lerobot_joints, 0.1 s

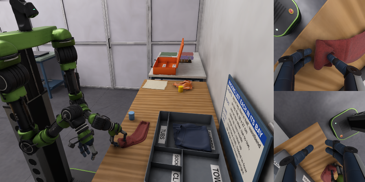R joints -4 -6 139 -18 -95 -160, 421 -234 192, 0 0 -100, -91 42 0, 30, tips 0 -24 145, 12 23 147, -12 23 146. L joints -38 -2 100 -52 -83 -105, 468 69 24, 19 14 -97, 77 60 24, 40, tips 0 29 145, 12 -28 147, -12 -28 147. Torso joints 648. Base. Camera 839 -819 849, -23 88 -42, 97 24 -5
{"right_j1.pos": -3.5, "right_j2.pos": -6.3, "right_j3.pos": 138.7, "right_j4.pos": -17.8, "right_j5.pos": -95.4, "right_j6.pos": -159.6, "right_grip.pos": 24, "right_thumb_x.pos": 0.0, "right_thumb_y.pos": -24.3, "right_thumb_z.pos": 145.3, "right_index_x.pos": 11.5, "right_index_y.pos": 23.2, "right_index_z.pos": 146.6, "right_middle_x.pos": -11.5, "right_middle_y.pos": 23.0, "right_middle_z.pos": 146.4, "left_j1.pos": -37.9, "left_j2.pos": -2.3, "left_j3.pos": 100.4, "left_j4.pos": -51.9, "left_j5.pos": -83.2, "left_j6.pos": -104.9, "left_grip.pos": 32, "left_thumb_x.pos": 0.0, "left_thumb_y.pos": 28.8, "left_thumb_z.pos": 145.3, "left_index_x.pos": 11.5, "left_index_y.pos": -28.2, "left_index_z.pos": 146.7, "left_middle_x.pos": -11.5, "left_middle_y.pos": -28.2, "left_middle_z.pos": 146.7, "t1.pos": 647.8, "forward.pos": 0.0, "left.pos": 0.0, "turn_left.pos": 0.0}

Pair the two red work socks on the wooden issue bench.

{"right_j1.pos": -3.5, "right_j2.pos": -6.3, "right_j3.pos": 138.7, "right_j4.pos": -17.8, "right_j5.pos": -95.4, "right_j6.pos": -159.6, "right_grip.pos": 24, "right_thumb_x.pos": 0.0, "right_thumb_y.pos": -24.5, "right_thumb_z.pos": 145.3, "right_index_x.pos": 11.5, "right_index_y.pos": 23.8, "right_index_z.pos": 146.4, "right_middle_x.pos": -11.5, "right_middle_y.pos": 23.7, "right_middle_z.pos": 146.5, "left_j1.pos": -38.5, "left_j2.pos": -2.4, "left_j3.pos": 100.0, "left_j4.pos": -53.4, "left_j5.pos": -83.1, "left_j6.pos": -104.1, "left_grip.pos": 26, "left_thumb_x.pos": 0.0, "left_thumb_y.pos": 24.3, "left_thumb_z.pos": 145.3, "left_index_x.pos": 11.5, "left_index_y.pos": -23.7, "left_index_z.pos": 146.7, "left_middle_x.pos": -11.5, "left_middle_y.pos": -23.7, "left_middle_z.pos": 146.7, "t1.pos": 647.8, "forward.pos": 0.1, "left.pos": 0.1, "turn_left.pos": 0.0}
